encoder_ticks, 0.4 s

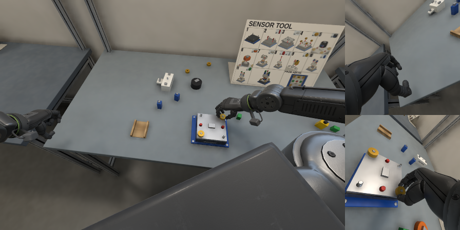R joints 82 104 -116 127 79 -26 -13, 332 -354 63, 0 0 -100, 83 56 0, 18, tips 8 26 103, 18 56 105, 3 58 106, -11 50 102, -23 52 92. L joints 106 69 -124 118 63 -38 38, 491 258 132, 0 0 -100, -92 40 0, 20, tips 14 -17 90, 14 -62 92, 5 -36 62, -9 -34 55, -18 -32 50. Torso joints 748. Base. Head -23 57. Camera 115 -25 584, 50 -21 -84, -39 -92 0
2982,3228,731,3494,2947,1750,1898,18,8,26,103,18,56,105,3,58,106,-11,50,102,-23,52,92,3256,2837,633,3389,2760,1615,2483,20,14,-17,90,14,-62,92,5,-36,62,-9,-34,55,-18,-32,50,748,0,0,2048,1788,2699

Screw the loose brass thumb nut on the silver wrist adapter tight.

2983,3227,731,3492,2929,1751,1922,5,8,26,103,18,57,105,3,59,106,-11,51,102,-23,53,92,3255,2836,633,3389,2759,1614,2484,20,14,-16,91,15,-62,91,5,-36,62,-9,-34,55,-17,-32,49,748,0,0,2048,1788,2699
